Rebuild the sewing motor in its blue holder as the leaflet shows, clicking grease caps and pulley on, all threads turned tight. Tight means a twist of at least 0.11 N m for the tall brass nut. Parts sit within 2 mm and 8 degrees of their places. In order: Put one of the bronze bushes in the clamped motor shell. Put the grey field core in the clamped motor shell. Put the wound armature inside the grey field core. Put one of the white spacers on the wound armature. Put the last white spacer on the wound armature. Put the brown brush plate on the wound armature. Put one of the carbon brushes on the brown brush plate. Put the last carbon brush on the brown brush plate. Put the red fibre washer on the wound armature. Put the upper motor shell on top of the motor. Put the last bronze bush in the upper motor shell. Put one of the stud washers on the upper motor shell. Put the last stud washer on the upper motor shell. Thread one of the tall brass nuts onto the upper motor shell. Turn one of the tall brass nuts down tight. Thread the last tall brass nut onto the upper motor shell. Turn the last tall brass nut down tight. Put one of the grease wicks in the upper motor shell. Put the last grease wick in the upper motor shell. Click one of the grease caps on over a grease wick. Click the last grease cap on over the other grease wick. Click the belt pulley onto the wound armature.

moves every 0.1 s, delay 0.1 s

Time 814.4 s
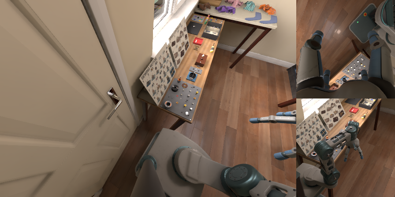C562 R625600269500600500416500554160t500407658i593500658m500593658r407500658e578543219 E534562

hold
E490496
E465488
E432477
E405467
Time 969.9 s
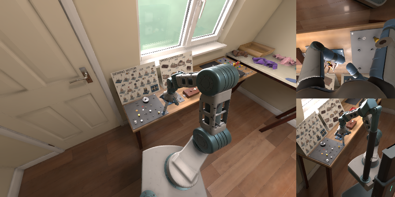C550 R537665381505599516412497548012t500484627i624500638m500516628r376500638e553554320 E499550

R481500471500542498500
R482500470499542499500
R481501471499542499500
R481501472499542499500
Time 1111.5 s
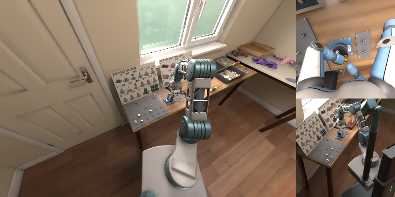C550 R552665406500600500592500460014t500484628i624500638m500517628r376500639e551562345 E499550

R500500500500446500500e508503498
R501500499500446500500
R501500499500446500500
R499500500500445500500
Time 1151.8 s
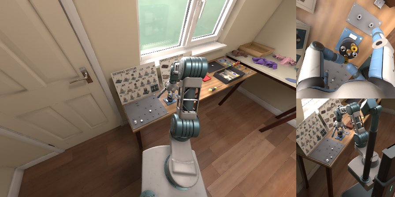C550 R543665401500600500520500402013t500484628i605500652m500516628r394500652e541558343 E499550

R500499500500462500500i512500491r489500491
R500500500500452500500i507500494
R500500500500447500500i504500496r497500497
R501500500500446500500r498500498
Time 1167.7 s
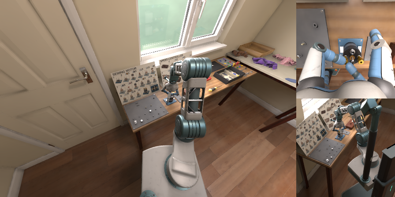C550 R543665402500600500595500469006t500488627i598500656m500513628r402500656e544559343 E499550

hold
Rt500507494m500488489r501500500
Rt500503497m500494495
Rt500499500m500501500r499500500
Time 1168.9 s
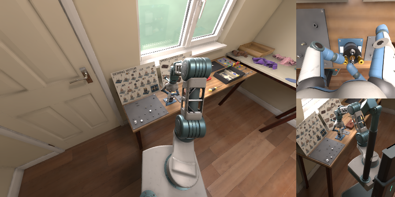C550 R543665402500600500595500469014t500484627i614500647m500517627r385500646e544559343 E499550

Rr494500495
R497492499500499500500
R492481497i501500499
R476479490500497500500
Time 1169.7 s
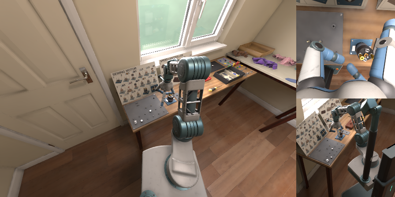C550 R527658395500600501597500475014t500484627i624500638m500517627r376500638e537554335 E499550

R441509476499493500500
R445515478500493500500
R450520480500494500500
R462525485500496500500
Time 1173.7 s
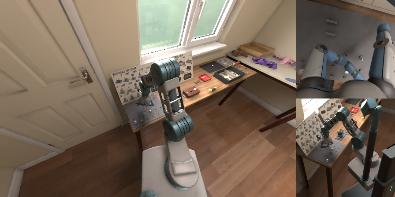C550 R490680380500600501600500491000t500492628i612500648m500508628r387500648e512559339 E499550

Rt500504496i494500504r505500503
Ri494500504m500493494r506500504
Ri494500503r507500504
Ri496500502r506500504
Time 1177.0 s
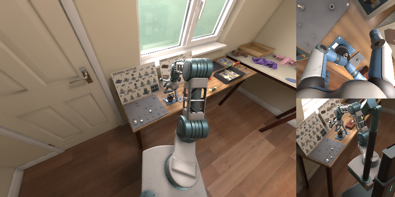C550 R545663408502600506589496546000t500492628i598500656m500508628r403500656e546560343 E499550

R500503500
R500505500
R500506500
R500506500
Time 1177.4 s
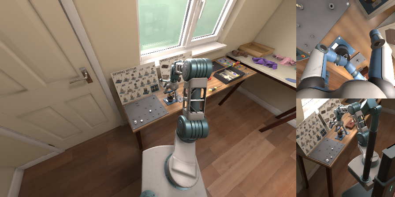C550 R545665408502600506589496546000t500492628i598500656m500508628r403500656e546560344 E499550

R500506500
R500506500
R500505500
R500503500
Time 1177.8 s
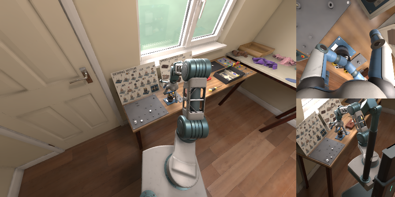C550 R545667408502600506589496546000t500492628i598500656m500508628r403500656e546561345 E499550

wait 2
Rt500503498m500495496
Rt500501499m500499499
Rt500499500m500501500
Rt500496500m500504500
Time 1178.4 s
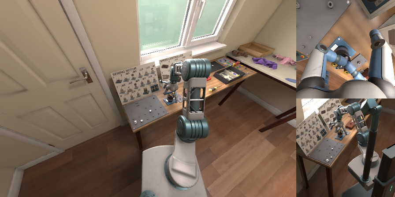C550 R545668408502600506589496546000t500492628i598500656m500509628r403500656e546561346 E499550

Rt500494500i502500499m500506500r498500499
Rt500494500i514500492m500506500r487500493
Ri515500491r482500489
Ri515500491
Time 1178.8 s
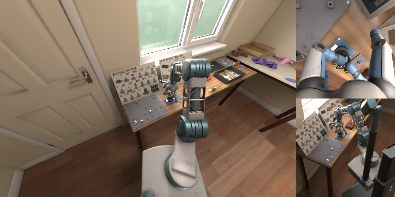C550 R545668408502600506589496546008t500486628i601500654m500514628r399500654e546561346 E499550

Ri513500491r488500492
Ri511500491r492500494
Ri508500493r492500494
hold
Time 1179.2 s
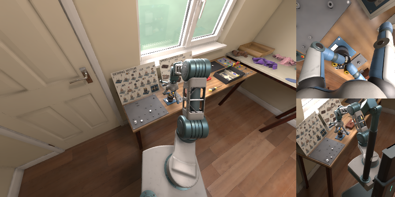C550 R545668408502600506589496546012t500485628i619500642m500516628r381500643e546561346 E499550

hold
R498490499
R493480497r499500499
R478479489499501500500
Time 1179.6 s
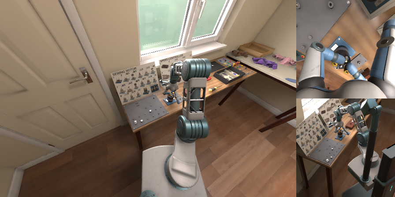C550 R545667408502600506589496546012t500485628i624500638m500516628r376500639e546561345 E499550

R463485482
R452493478498501500500
R448499475498502501500
R448505474497502501500
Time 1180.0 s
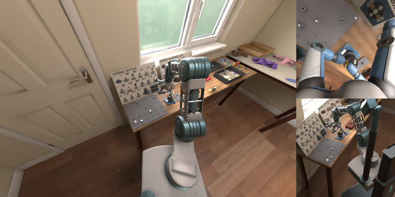C550 R531660401502600504589496545012t500485628i624500638m500516628r376500638e539556338 E499550

R450510475e479499495
R455516478498501501500
R463520482
R473524487499501501500
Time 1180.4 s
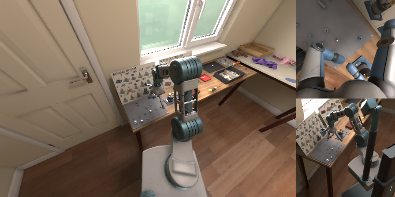C550 R510664391501600502590498543012t500485628i624500638m500516628r376500638e530555336 E499550

R482524492499501501500
R492520496
R497514499
R500507499
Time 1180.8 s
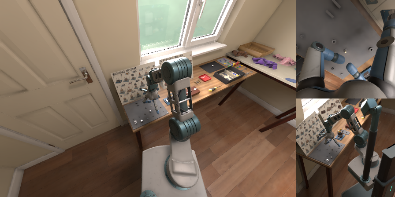C550 R502674386500600500591500541012t500485628i624500638m500516628r376500638e523559340 E499550

hold
R500500500
hold
hold
hold
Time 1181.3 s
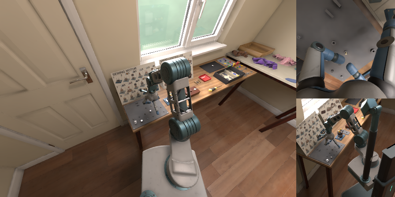C550 R502676386500600500591500541012t500485628i624500638m500516628r376500638e523559340 E499550

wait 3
R500508500t500499500m500501500
R500516500
R500520501
R501519500
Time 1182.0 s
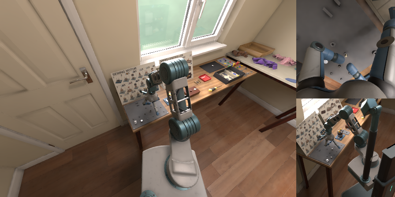C550 R502680386500600500591500542013t500484628i624500638m500516628r376500638e522560342 E499550

R501516500
R500511500
R500505500
hold
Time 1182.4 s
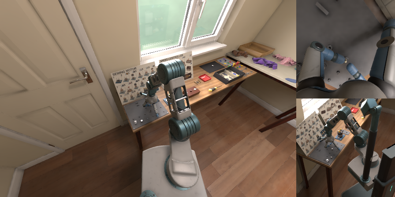C550 R502686386500600500591500542014t500484628i624500638m500517628r376500638e520564346 E499550

hold
R500500500
Rt500505500m500495500
hold
Rt500505500m500495500
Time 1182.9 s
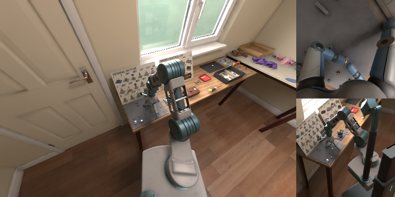C550 R502686386500600500591500542007t500487628i624500638m500513628r376500638e520564346 E499550

Rt500505500m500495500
Rt500505500m500495500
Rt500500499m500499499
Rt500501497i498500501m500497496r501500501
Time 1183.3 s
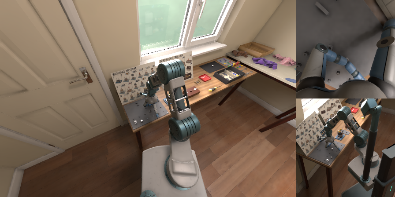C550 R502686387500600500591500542000t500491628i624500638m500510629r376500638e520564346 E499550

Ri495500505r503500503
R500499500t500502498i494500505r505500504
R500492500t500502499i494500505m500497498r505500505
R500486500i494500505r505500504
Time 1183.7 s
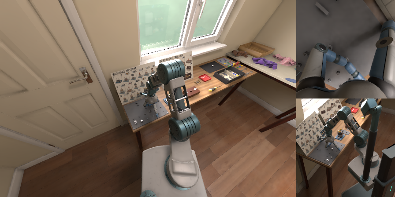C550 R502685386500600500591500542000t500492626i620500641m500509626r379500641e520564346 E499550

R500484500i493500505m500497498r507500505
R500487500i493500505m500498498r507500505
Ri493500505r507500505
R500498500i493500505r507500505
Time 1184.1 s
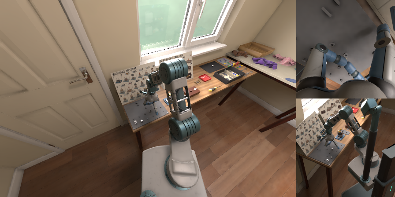C550 R502680386500600500591500542000t500492627i612500647m500509626r386500646e521561343 E499550

Ri494500504r507500505
hold
hold
R502489501r501500500
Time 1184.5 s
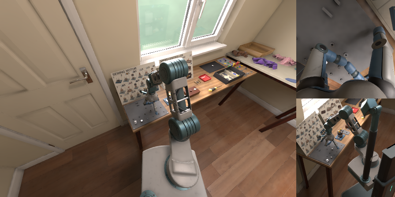C550 R502680386500600500591500541000t500492627i606500652m500509626r394500652e521561343 E499550

R506478502500499500500
R518468504
R530466507500499501500r501500501
R542470511500499501500t500502499i498500501m500497498r504500502
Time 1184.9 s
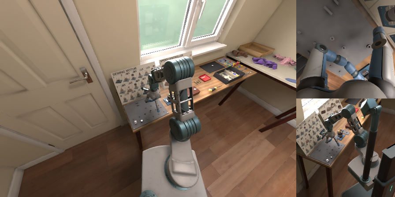C550 R507669388500600501591500542000t500492627i606500652m500509626r394500652e526557339 E499550

R550478513500499501500t500502498i497500501m500497497r505500503
R554486514500498501500t500503498i496500502m500496497
R554491514501498501500t500503497i496500502m500495496r504500502
R551495513i495500502m500495495
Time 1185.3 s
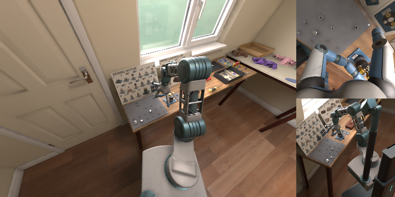C550 R531660394498600502589501545000t500492627i602500654m500509627r399500655e542554335 E499550

R546499512500499500500i496500502
R538502510501499500500t500504497m500494495r502500501
R530505508501499500500
R518507505t500503498m500495496
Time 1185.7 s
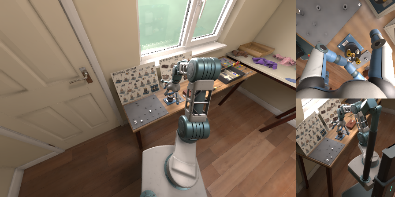C550 R547661399497600502589502546000t500492627i598500656m500509627r402500656e550556337 E499550

R509509503t500502499i499500500m500497498
Rt500501499i502500499r498500499
R501502500i504500498r496500498
Ri505500498r495500497
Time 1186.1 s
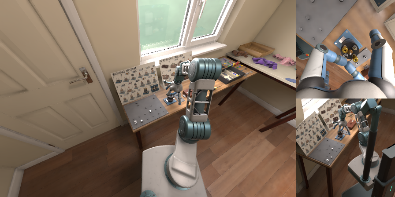C550 R550663399497600502589501547000t500492627i598500655m500509627r401500655e551557339 E499550

Rt500502499i504500498
hold
hold
Ri502500499m500497497r498500499
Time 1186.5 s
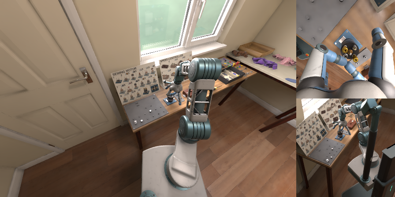C550 R550663400497600503589501546000t500492627i603500653m500509627r397500653e551557339 E499550

hold
hold
R501501500
R501503500
